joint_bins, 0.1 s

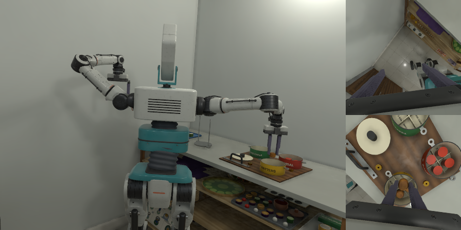R joints 72 124 -86 98 -82 78 -20, 157 -658 111, 0 -1 -100, -10 -99 1, 35. L joints -1 127 26 110 133 -96 32, 331 340 362, 0 0 -100, 0 -100 0, 128. Torso joints 396. Base. Camera -1321 -74 527, 99 2 -15, 3 -100 6

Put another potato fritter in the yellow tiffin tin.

131 129 125 130 126 128 129 70 128 128 128 128 128 128 128 255 128 128 128 128
